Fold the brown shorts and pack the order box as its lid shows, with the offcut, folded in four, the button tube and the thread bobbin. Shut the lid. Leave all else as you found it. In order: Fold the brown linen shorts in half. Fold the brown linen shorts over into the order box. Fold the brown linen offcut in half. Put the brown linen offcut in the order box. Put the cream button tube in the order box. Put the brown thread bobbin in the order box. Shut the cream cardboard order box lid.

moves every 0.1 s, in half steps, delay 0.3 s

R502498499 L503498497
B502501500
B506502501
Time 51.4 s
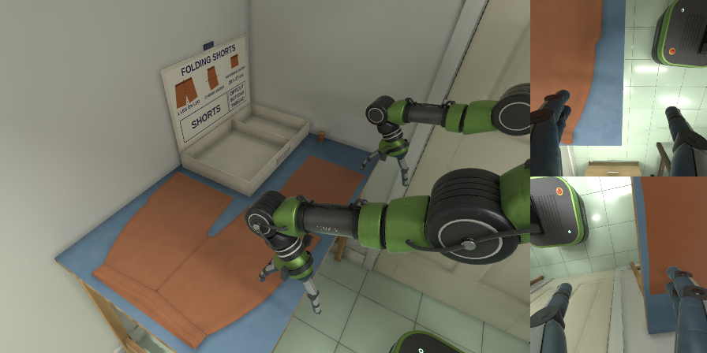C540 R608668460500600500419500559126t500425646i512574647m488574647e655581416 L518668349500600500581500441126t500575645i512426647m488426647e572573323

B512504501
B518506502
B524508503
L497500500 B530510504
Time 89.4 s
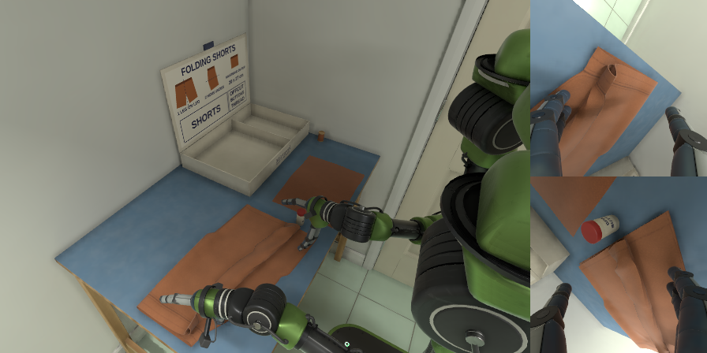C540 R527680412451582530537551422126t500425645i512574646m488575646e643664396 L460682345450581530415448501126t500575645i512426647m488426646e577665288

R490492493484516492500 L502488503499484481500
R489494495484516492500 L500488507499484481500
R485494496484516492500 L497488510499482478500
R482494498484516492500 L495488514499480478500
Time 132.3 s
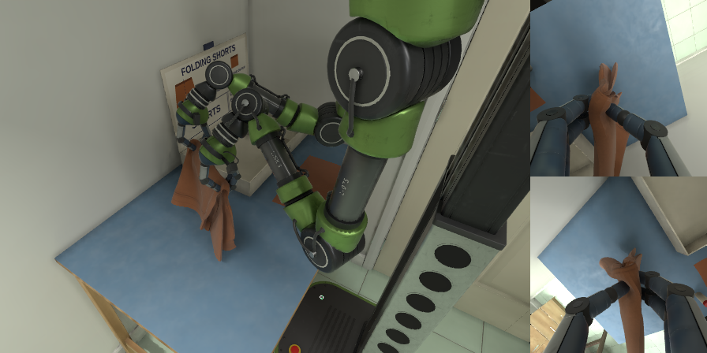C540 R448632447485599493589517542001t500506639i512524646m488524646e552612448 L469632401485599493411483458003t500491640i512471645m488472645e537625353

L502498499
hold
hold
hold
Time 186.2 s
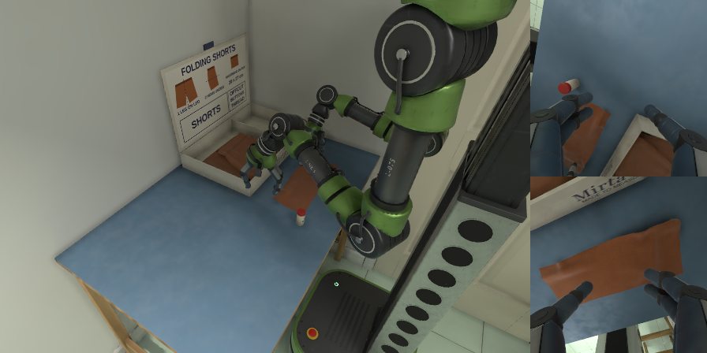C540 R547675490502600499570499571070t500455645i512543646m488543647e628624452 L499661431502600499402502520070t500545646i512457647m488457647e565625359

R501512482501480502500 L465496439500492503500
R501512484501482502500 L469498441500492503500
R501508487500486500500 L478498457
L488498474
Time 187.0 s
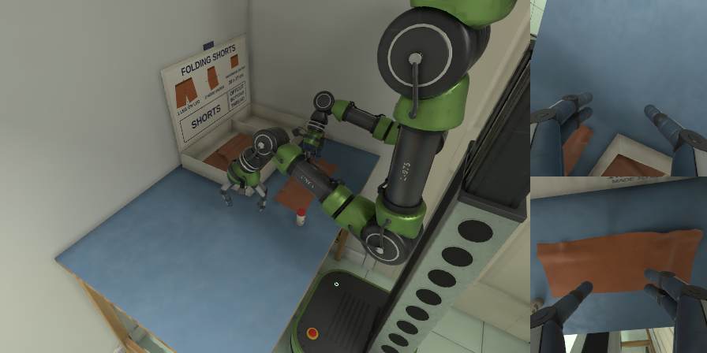C540 R546679485500600500553500585070t500455645i512543646m488543647e628624453 L488660413500600500401500512070t500545646i512457647m488457647e570624357

hold
R503500500 L501500502
R504502502 L502500503
hold
R503500500
hold
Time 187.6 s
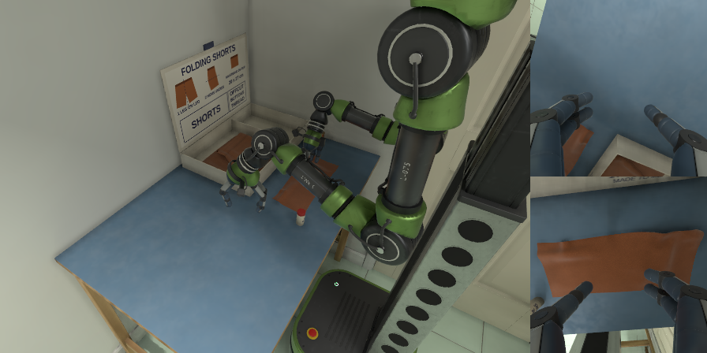C540 R547679485500600500553500585070t500455645i512543646m488543647e628624453 L488660413500600500401500512070t500545646i512457647m488457647e570624357

hold
R502508499
R500518500
R500528500
R498534501
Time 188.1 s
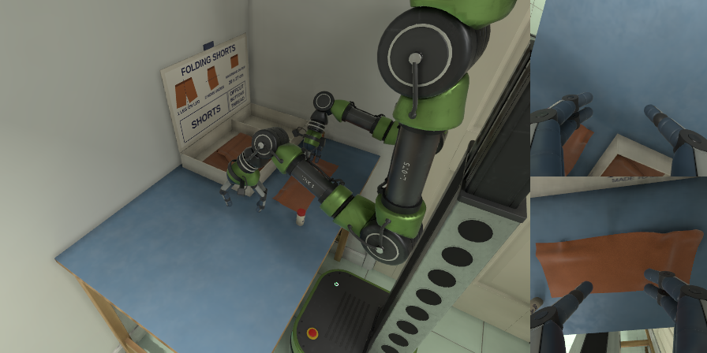C540 R547679485500600500553500585070t500455645i512543646m488543647e628624453 L488660413500600500401500512070t500545646i512457647m488457647e570624357

R498540501
R498542501
R500544500
R501540502
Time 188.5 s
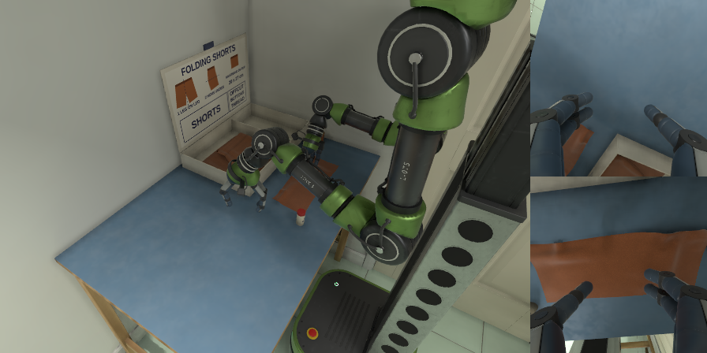C540 R546685485501600500553500585070t500455645i512543646m488543647e627624453 L488660413500600500401500512070t500545646i512457647m488457647e570624357

R501536502
R501530502
R500522500
R502516499
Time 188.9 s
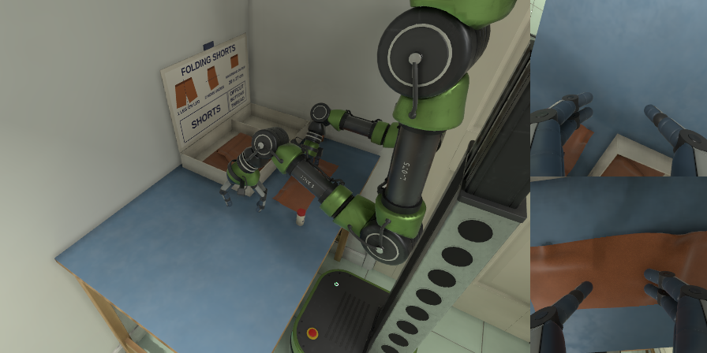C540 R546692486501600500553500585070t500455645i512543646m488543647e626624453 L488660413500600500401500512070t500545646i512457647m488457647e570624357

R502512499
R502512499
R502510499
R502510499
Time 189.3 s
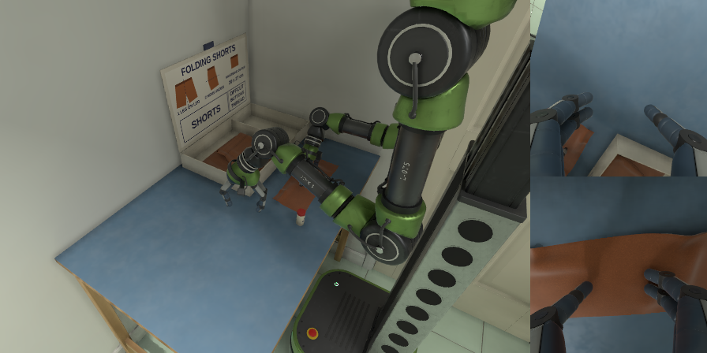C540 R546695486501600500553500585070t500455645i512543646m488543647e626624454 L488660413500600500401500512070t500545646i512457647m488457647e570624357

hold
hold
hold
Rt500505500i500495500m500495500
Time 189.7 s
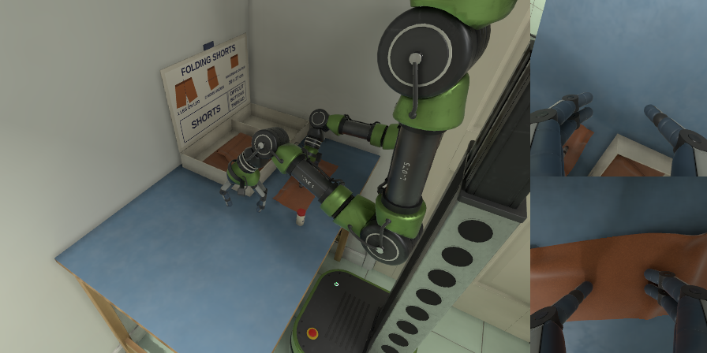C540 R546697486501600501553499585071t500455645i512543646m488543646e626624454 L488660413500600500401500512070t500545646i512457647m488457647e570624357

hold
Rt500505500
Rt500505500i500495500m500495500
Rt500505500i500495500m500495500
Rt500505500
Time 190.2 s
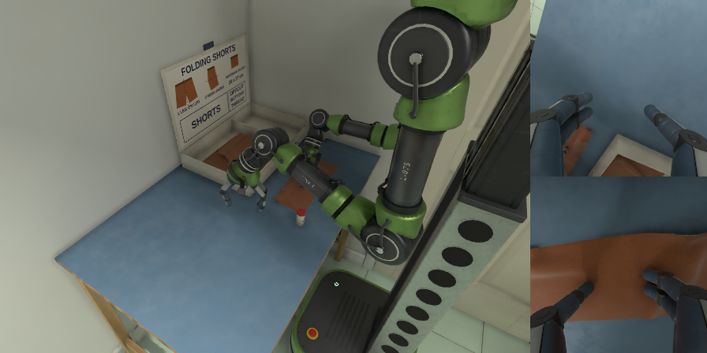C540 R546697486500600501553499585064t500459645i512540646m488540646e626624454 L488660413500600500401500512070t500545646i512457647m488457647e570624357

Rt500505500i500495500m500495500
Rt500505501m500495501
Rt500505501i500495501
Rt500505500m500495500
Rt500505500i500495500m500495500
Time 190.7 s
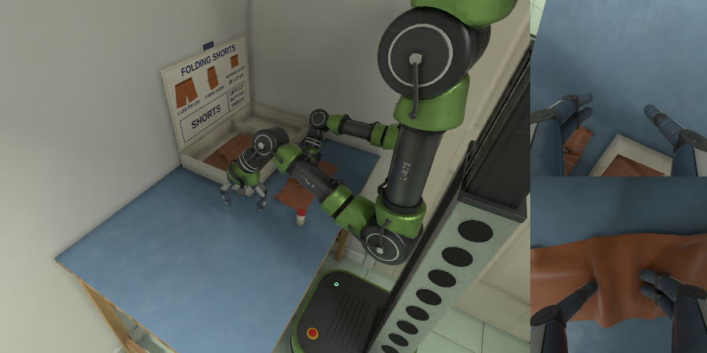C540 R546697486500600500553500585056t500463645i512536646m488536646e626624454 L488660413500600500401500512070t500545646i512457647m488457647e570624357

Rt500505500i500495500m500495500
Rt500505500i500495500m500495500
Rt500505500i500495500m500495500
Rt500505500i500495500m500495500
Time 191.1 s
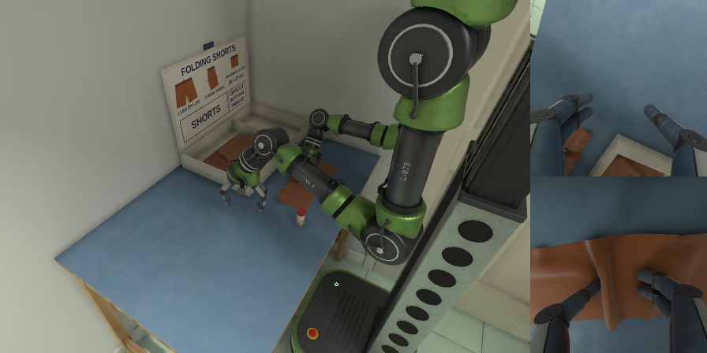C540 R546696486500600500553500585047t500468646i512532646m488532646e626624454 L488660413500600500401500512070t500545646i512457647m488457647e570624357

Rt500505500i500495500m500495500
Rt500505500i500495500m500495500
Rt500505500i500495500m500495500
Rt500505500i500495500m500496500
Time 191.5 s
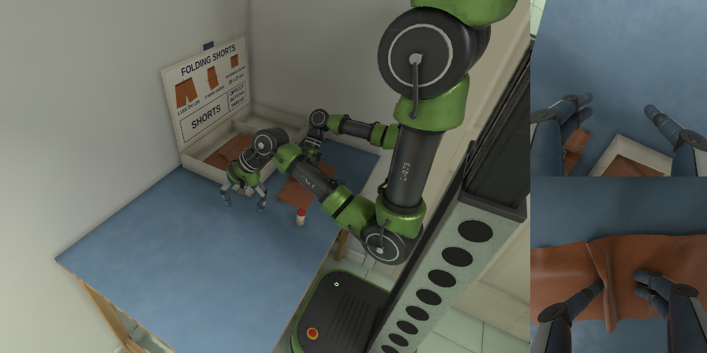C540 R546696486500600500553500585038t500472646i512527646m488528646e626624454 L488660413500600500401500512070t500545646i512457647m488457647e570624357

Rt500505500m500496500
R503506498500500500500t500505500i500496500m500496500
Rt500505500i500496500m500496500
Rt500505500i500496500m500496500
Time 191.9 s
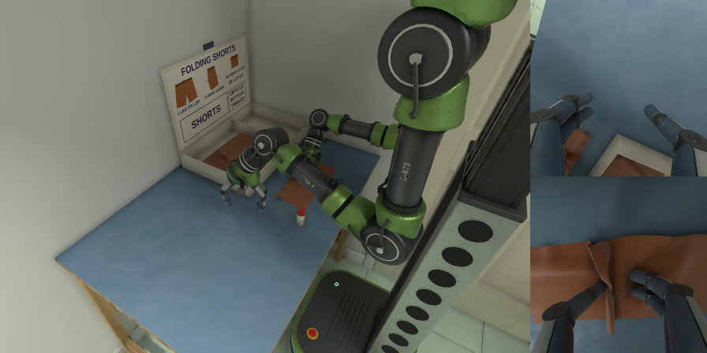C540 R546696486500600500553500585028t500477645i512522646m488523646e626624454 L488660413500600500401500512070t500545646i512457647m488457647e570624357

Rt500505500i500496500m500496500
Rt500505500i500496500m500496500
Rt500504500i500496500m500496500
Rt500504500i500496500m500496500
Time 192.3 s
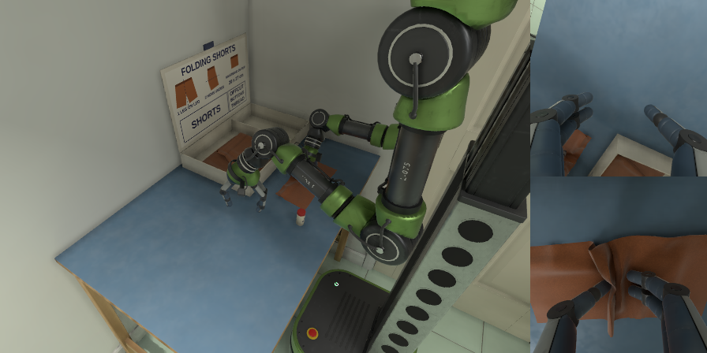C540 R546696486500600500553500585019t500483645i512519646m488519646e626624454 L488660413500600500401500512070t500545646i512457647m488457647e570624357

Rt500504500i500496500
Rt500504500i500496500m500496500
Rt500504500i500496500
Rt500499500i500496500m500496500
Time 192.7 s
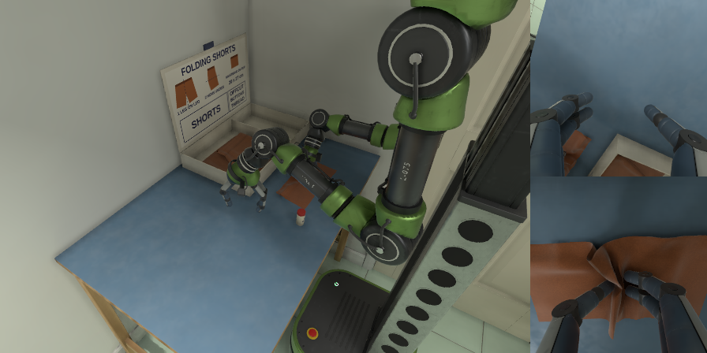C540 R546696486500600500553500585011t500487645i512515646m488515646e626624454 L488660413500600500401500512070t500545646i512457647m488457647e570624357

Rt500499500i500496500m500496500
Ri500495500m500496500
Rm500496500
Ri500495500m500495500
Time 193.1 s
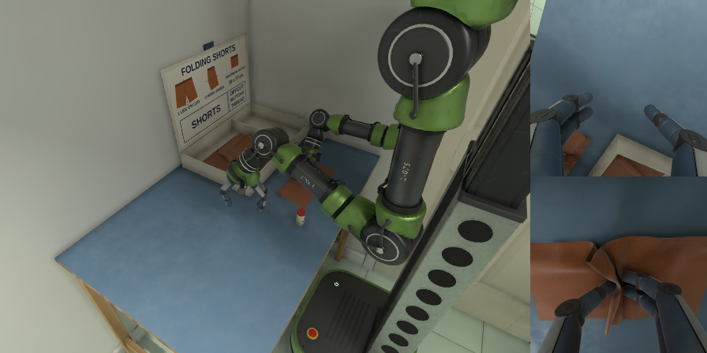C540 R546696486500600500553500585007t500488645i512512646m488512646e626624454 L488660413500600500401500512070t500545646i512457647m488457647e570624357

R503506498i500495500
Ri500495500m500495500
Ri500495500m500495500
Ri500494500m500495500
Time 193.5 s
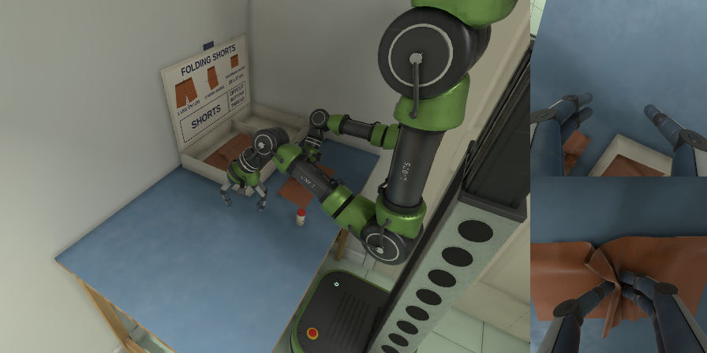C540 R546696486500600500553500585004t500487646i512508647m488508647e626624454 L488660413500600500401500512070t500545646i512457647m488457647e570624357

Ri500494500m500495500
Ri500498499m500499499
Rt500514494i500491495m500491495
Rt500525487i500483490m500483490
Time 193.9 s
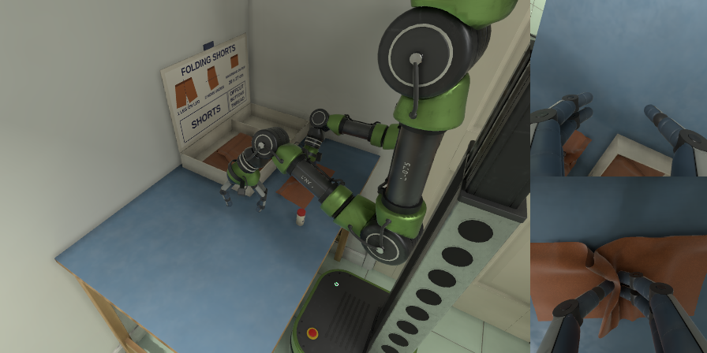C540 R546696486500600501553500585002t500485646i512504647m488505647e626624454 L488660413500600500401500512070t500545646i512457647m488457647e570624357

Rt500531482i500477487m500476487
hold
hold
hold
Rm500477487
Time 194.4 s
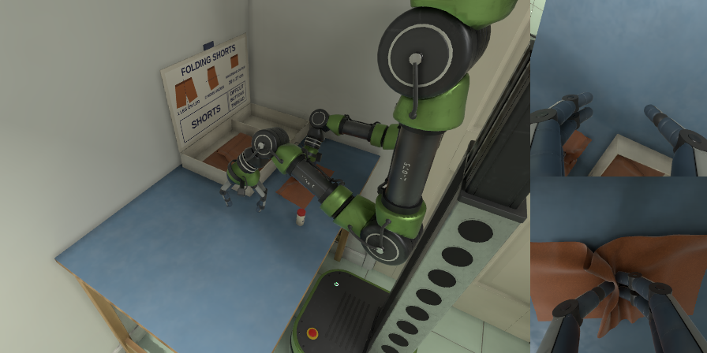C540 R546696486500600500553500585000t500487645i512503646m488504646e626624454 L488660413500600500401500512070t500545646i512457647m488457647e570624357

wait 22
R504498499
R504488499
R502478499
R502470499
R500466500500502500500
R502464499500504500500
R500460500501504502500
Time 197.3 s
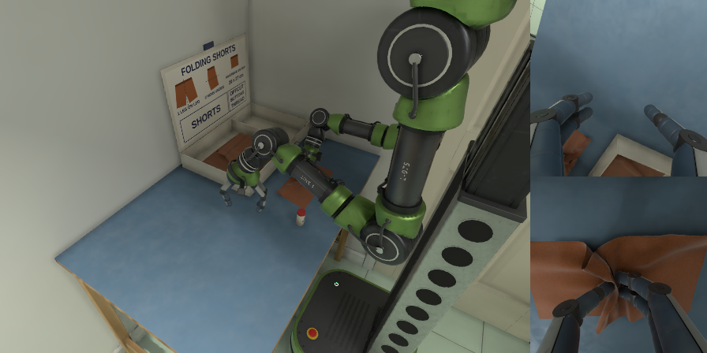C540 R546694486500600500553500585000t500487645i512503646m488504646e626624454 L488660413500600500401500512070t500545646i512457647m488457647e570624357

R498458501501506502500
R500456503501506502500
R500454503501506502500
R500452503501508502500
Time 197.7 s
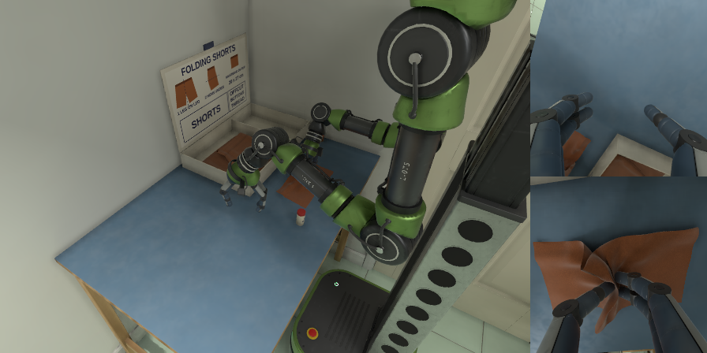C540 R546688486500600500554500584000t500487645i512502646m488504646e627624453 L488660413500600500401500512070t500545646i512457647m488457647e570624357

R498450504501510502500
R498450504500510503500
R498448504500510503500
R498446504500512503500
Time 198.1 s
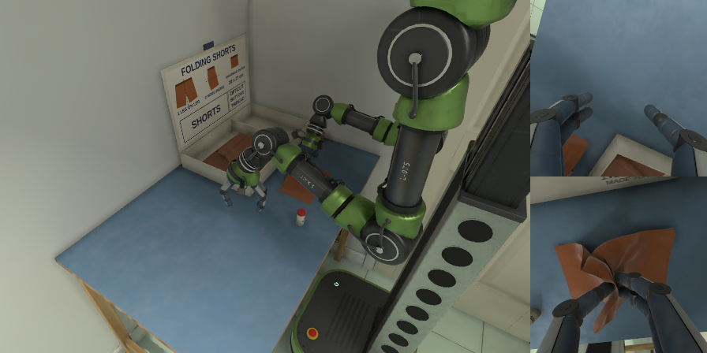C540 R545681487499600501558500582000t500487645i512502646m488504646e628624452 L488660413500600500401500512070t500545646i512457647m488457647e570624357

R496442505502512503500
R494438509502514503500
R492434516504516505500
R489428526502520506500
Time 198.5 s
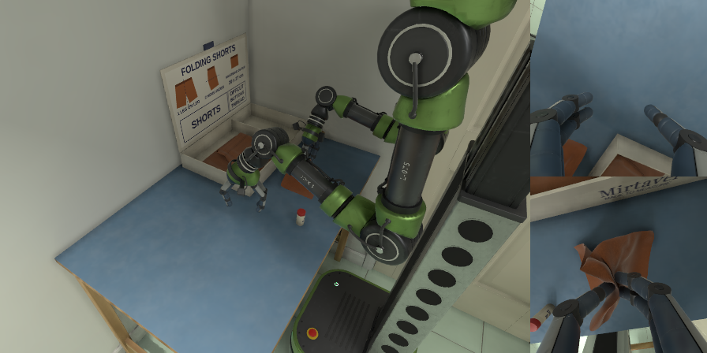C540 R545672488497600501563501578000t500488645i512502646m488504646e628624452 L488660413500600500401500512070t500545646i512457647m488457647e570624357

R487426532503524508500
R482424540502526509500
R479424545502528509500
R477428549503530510500
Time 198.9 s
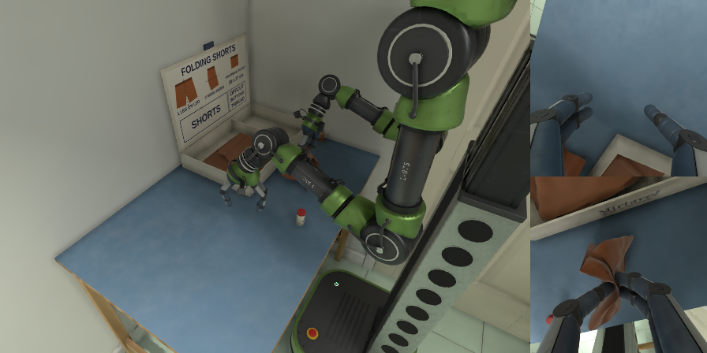C540 R543661491495600503570501571000t500488645i512502646m488504646e627624453 L488660413500600500401500512070t500545646i512457647m488457647e570624357

R475434553503532510500
R474444556504532512500
R473452562502532513500
R470462567502534513500
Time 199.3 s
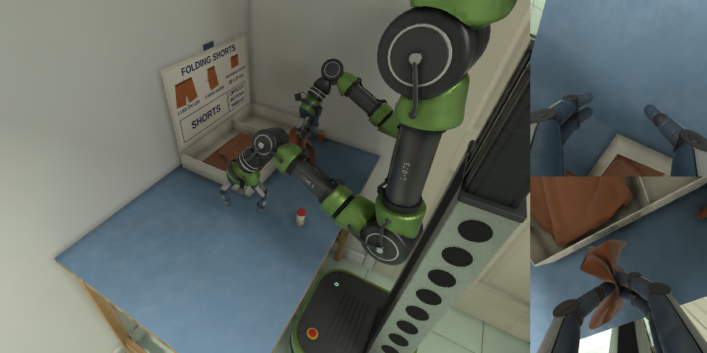C540 R539649499490599506581505559000t500488645i512502646m488504646e622625456 L488660413500600500401500512070t500545646i512457647m488457647e570624357

R467470574502534513500
R463476584501536514500
R460478594499538516500
R456480602500540517500
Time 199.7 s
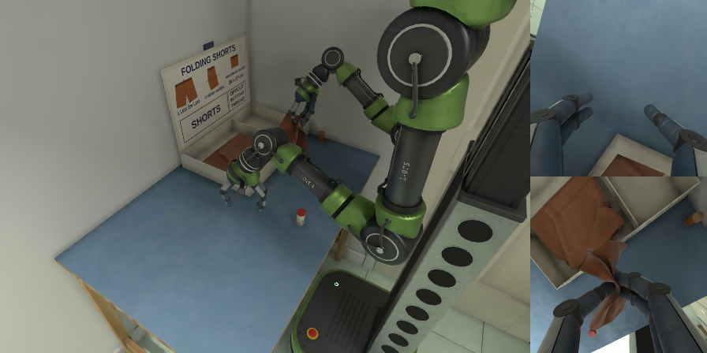C540 R534641509485598509590510543000t500488645i512502646m488504646e616625461 L488660413500600500401500512070t500545646i512457647m488457647e570624357

R452482607500540517500
R451484608499540518500
R449486610499538518500
R449490607499536518500
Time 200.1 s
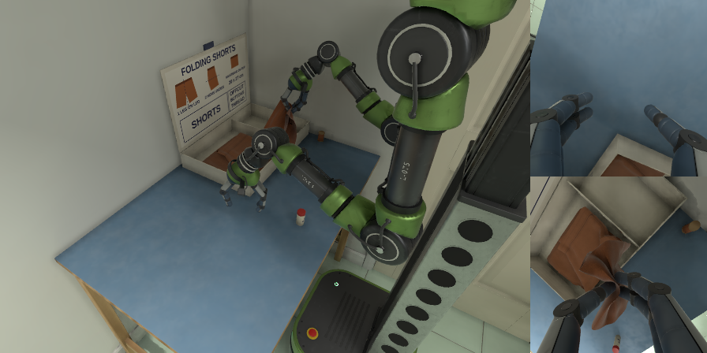C540 R527638525479597513596518522000t500489644i512502646m488504646e610624468 L488660413500600500401500512070t500545646i512457647m488457647e570624357

R449492602499534518500
R450494594499532518500
R450496587499530518500
R452500580499528516500
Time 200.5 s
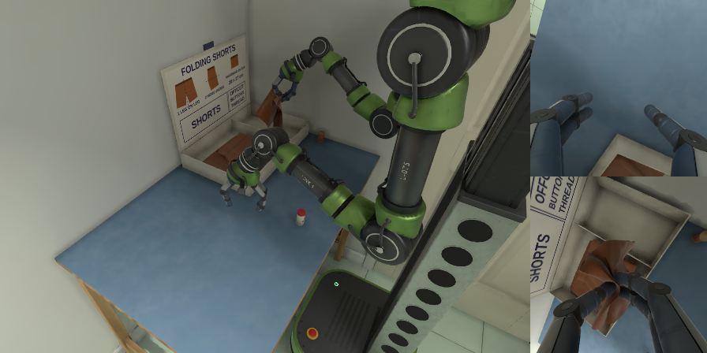C540 R518636544472595517596528501000t500489644i512502646m488504646e603622477 L488660413500600500401500512070t500545646i512457647m488457647e570624357

R453502577499526516500
R453506572498524514500
R454508569498522514500
R456510565498520514500
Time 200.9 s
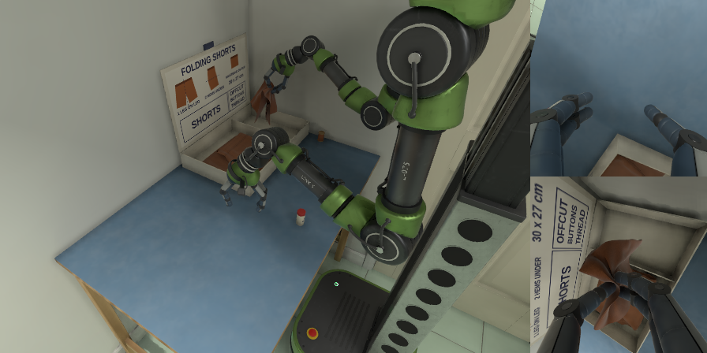C540 R510636559467592520592537484000t500489644i512502646m488504646e597619484 L488660413500600500401500512070t500545646i512457647m488457647e570624357

R456510562498520514500
R458512558498518514500
R460512554497518512500
R462514550498516511500
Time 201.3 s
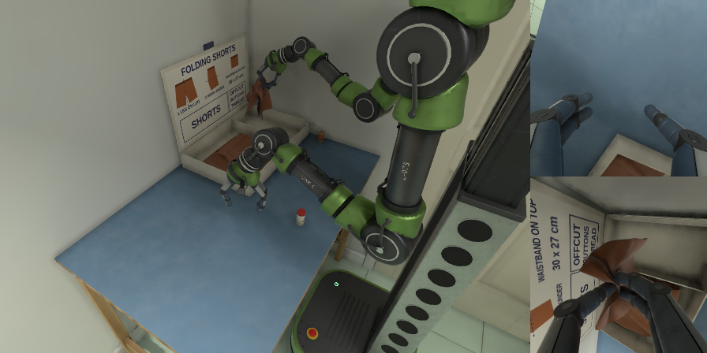C540 R502637571462590523586543472000t500489644i512502646m488504646e592615490 L488660413500600500401500512070t500545646i512457647m488457647e570624357

R463512547498514511500
R465514543498514511500
R467512539499512508500
R469512535499510508500
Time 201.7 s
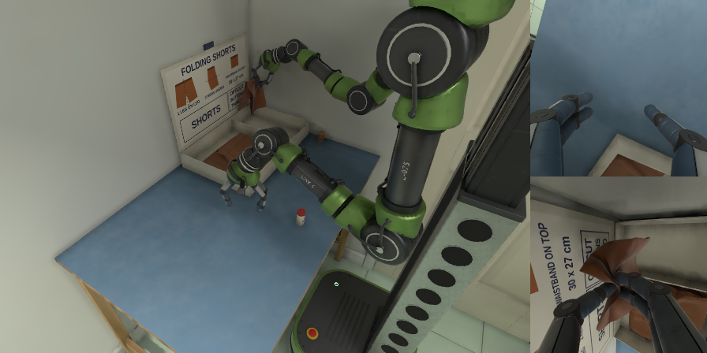C540 R495640581459587525579548463000t500489644i512502646m488504646e587611496 L488660413500600500401500512070t500545646i512457647m488457647e570624357

R473512530499510508500
R483508520
hold
hold
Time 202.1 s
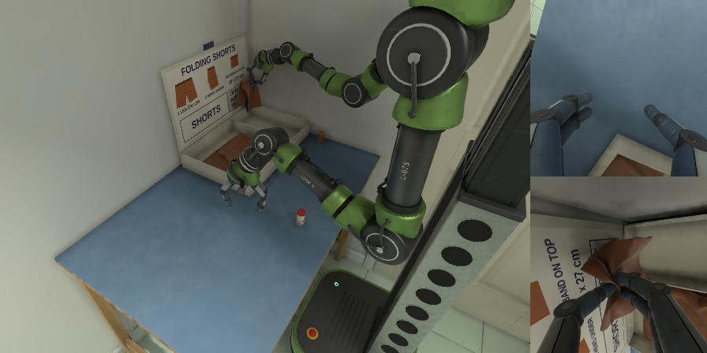C540 R489642588456586527574552457000t500489644i512503646m488504646e583607500 L488660413500600500401500512070t500545646i512457647m488457647e570624357

hold
hold
hold
hold
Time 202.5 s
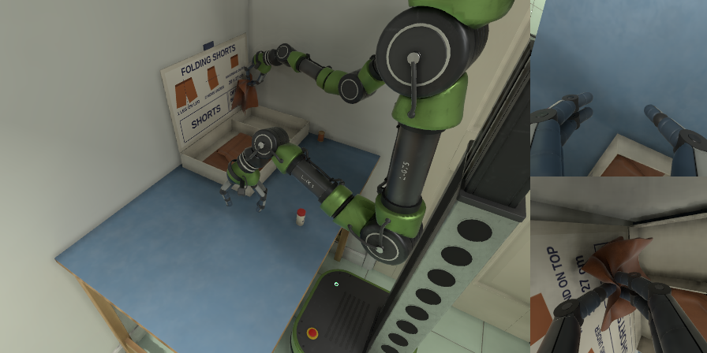C540 R487643590455585528572553455000t500489644i512503646m488504646e582606501 L488660413500600500401500512070t500545646i512457647m488457647e570624357

hold
R500498497
hold
R500496497
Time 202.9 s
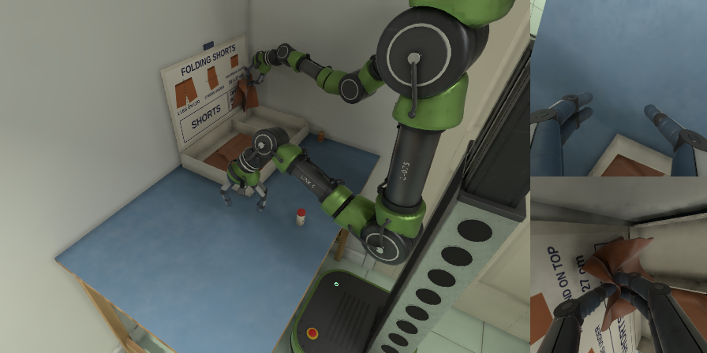C540 R487643590455585528572553455000t500489644i512503646m488504646e582606501 L488660413500600500401500512070t500545646i512457647m488457647e570624357

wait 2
R506502495
R510508493
R514514489
R516516488501500502500
R516520488
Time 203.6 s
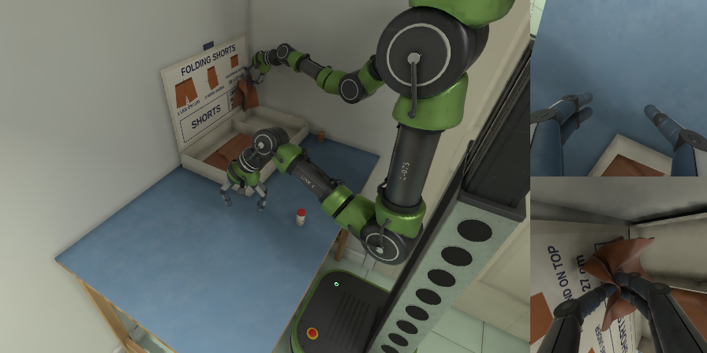C540 R488643590455585528572553455000t500489644i512503646m488504646e583607500 L488660413500600500401500512070t500545646i512457647m488457647e570624357

R516524491501500502500
R511530492501500502500
R506534495502500503500
R503540498
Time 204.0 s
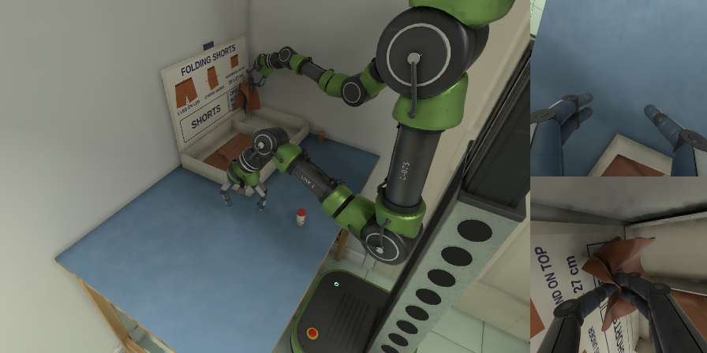C540 R490646588454584528572554456000t500489644i512503646m488504646e585609498 L488660413500600500401500512070t500545646i512457647m488457647e570624357

R500542500
R499542498501500502500
R497536500502500503500
R494532502
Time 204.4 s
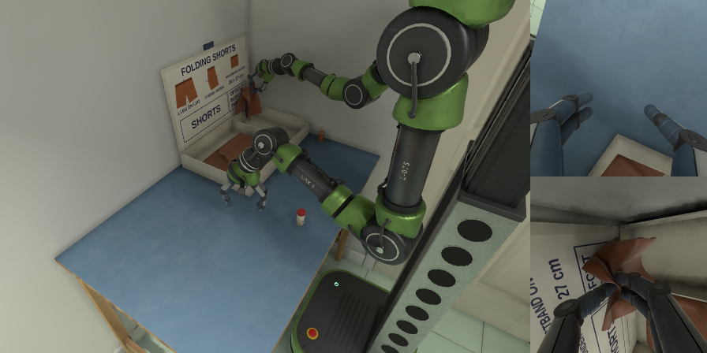C540 R491653588453584529571555456000t500489644i512503646m488504646e585609498 L488660413500600500401500512070t500545646i512457647m488457647e570624357

R491526504
R489522506501500502500
R489518506
R488514507501500502500
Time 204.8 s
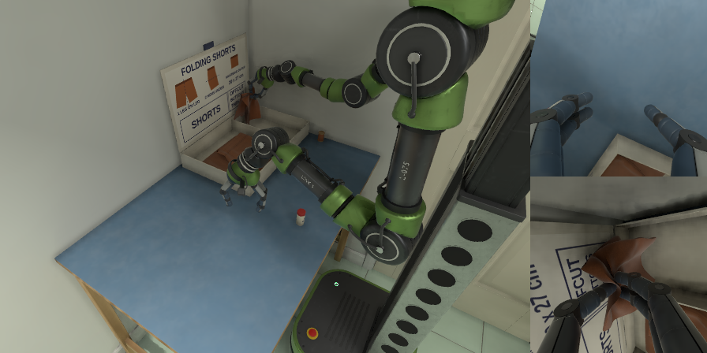C540 R490659588452583530571556457000t500489644i512503646m488504646e584608499 L488660413500600500401500512070t500545646i512457647m488457647e570624357

R489508506
R492506503
R503502498
R537512476
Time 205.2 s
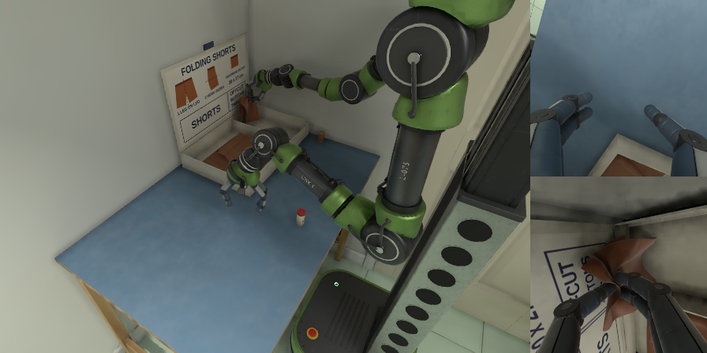C540 R488662590452582530570557457000t500489644i512503646m488504646e582606502 L488660413500600500401500512070t500545646i512457647m488457647e570624357

R574526453
R599544439
R603556437
R593568441
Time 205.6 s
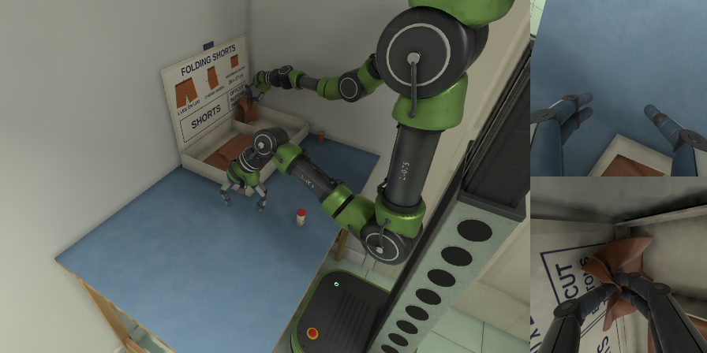C540 R490664588452582530570557457000t500489644i512503646m488504646e585609498 L488660413500600500401500512070t500545646i512457647m488457647e570624357

R582574450
R571574455
R563570461
R557562466
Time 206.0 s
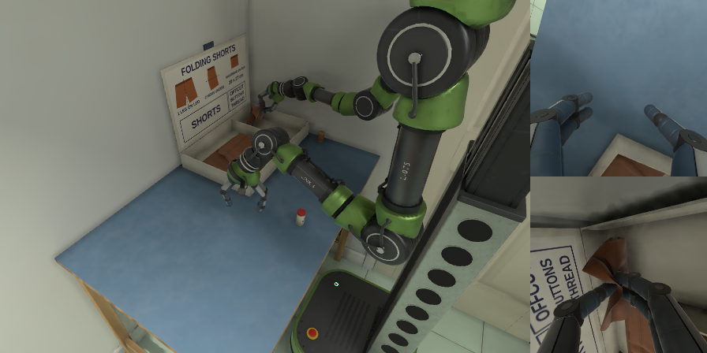C540 R506674578452582530570557457000t500489644i512503646m488504646e598618486 L488660413500600500401500512070t500545646i512457647m488457647e570624357

R547554470
R536540478
R525528484
R514516489
